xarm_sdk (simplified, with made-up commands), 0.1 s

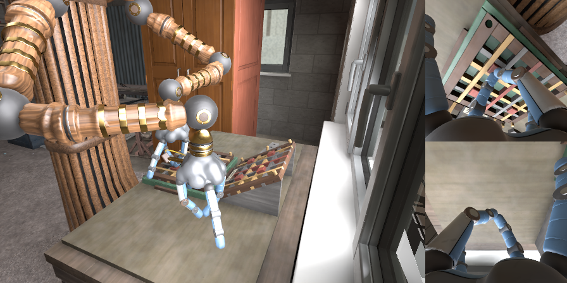R 627 -364 89, 0 0 -100, 77 64 0, 0, tips 0 -9 178, 131 0 169, 0 8 178, -131 0 169. L 409 -108 81, -1 0 -100, -98 22 1, 0, tips 0 7 178, 134 0 166, 0 -6 178, -134 0 167. Base. Camera 845 -893 531, -31 87 -38, 94 33 -1
right.set_servo_cartesian([627.0, -363.8, 88.8, -179.8, 0.1, 129.5])
right.set_gripper_position(0)
right.move_thumb(0.0, -8.9, 178.0)
right.move_index(131.4, 0.0, 168.6)
right.move_middle(-0.2, 7.6, 178.1)
right.move_ring(-131.4, 0.2, 168.5)
left.set_servo_cartesian([409.0, -108.1, 80.7, 179.4, 0.1, -102.6])
left.set_gripper_position(0)
left.move_thumb(0.0, 7.0, 177.8)
left.move_index(134.1, -0.1, 166.5)
left.move_middle(0.3, -5.7, 177.7)
left.move_ring(-134.0, 0.2, 166.7)
base.move(0.0, 0.0, 0.0)

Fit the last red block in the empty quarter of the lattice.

right.set_servo_cartesian([627.6, -363.8, 88.2, -179.7, 0.1, 129.5])
right.move_thumb(0.0, -6.0, 177.1)
right.move_index(131.3, 0.0, 168.7)
right.move_middle(-0.2, 4.3, 176.4)
right.move_ring(-131.3, 0.2, 168.6)
left.set_servo_cartesian([408.2, -107.6, 74.2, 179.2, 0.2, -102.6])
left.set_gripper_position(1)
left.move_thumb(0.0, -17.3, 160.4)
left.move_index(126.1, -0.1, 171.4)
left.move_middle(0.0, 29.1, 149.4)
left.move_ring(-126.0, 0.2, 171.6)
